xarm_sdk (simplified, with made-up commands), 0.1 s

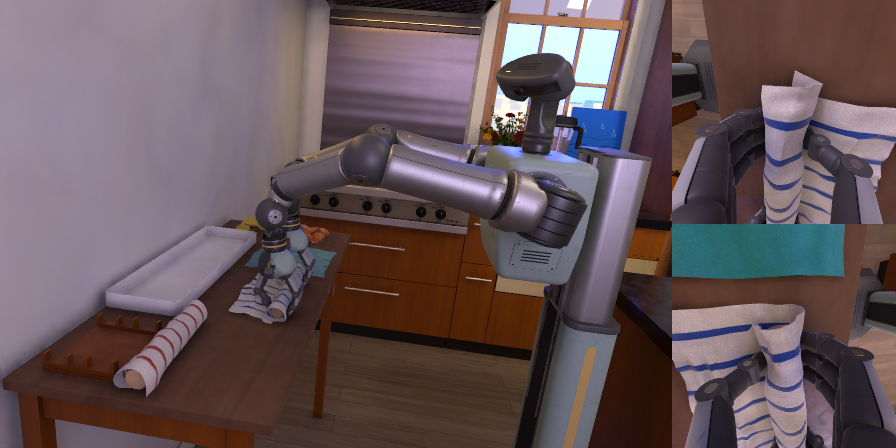R 613 -97 24, -15 0 -99, -99 -1 15, 35, tips 0 -27 144, 23 25 146, 0 25 146, -23 26 146. L 608 81 22, -15 -1 -99, 99 0 -15, 34, tips 0 27 145, 23 -25 147, 0 -24 146, -23 -24 147. Base. Camera 355 1157 545, 12 -96 -27, -99 -14 8
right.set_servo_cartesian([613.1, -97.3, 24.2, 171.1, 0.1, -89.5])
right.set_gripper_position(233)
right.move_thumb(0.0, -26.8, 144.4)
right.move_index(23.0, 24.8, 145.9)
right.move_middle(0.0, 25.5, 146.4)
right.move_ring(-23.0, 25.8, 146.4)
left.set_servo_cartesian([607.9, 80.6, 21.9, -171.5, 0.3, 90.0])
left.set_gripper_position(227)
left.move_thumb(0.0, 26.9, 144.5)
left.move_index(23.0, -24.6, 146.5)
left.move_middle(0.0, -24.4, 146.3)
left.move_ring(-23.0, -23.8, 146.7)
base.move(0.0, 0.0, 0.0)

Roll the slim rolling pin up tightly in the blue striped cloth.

right.set_servo_cartesian([613.0, -97.0, 23.7, 171.1, 0.2, -89.5])
right.set_gripper_position(133)
right.move_thumb(0.0, -18.8, 142.4)
right.move_index(23.0, 21.1, 145.1)
right.move_middle(0.0, 20.7, 145.3)
right.move_ring(-23.0, 21.1, 145.4)
left.set_servo_cartesian([607.6, 80.7, 21.1, -171.3, 0.4, 90.0])
left.set_gripper_position(126)
left.move_thumb(0.0, 17.7, 142.2)
left.move_index(23.0, -19.4, 145.2)
left.move_middle(0.0, -19.2, 144.9)
left.move_ring(-23.0, -18.6, 144.9)
base.move(-0.2, 0.0, 0.0)
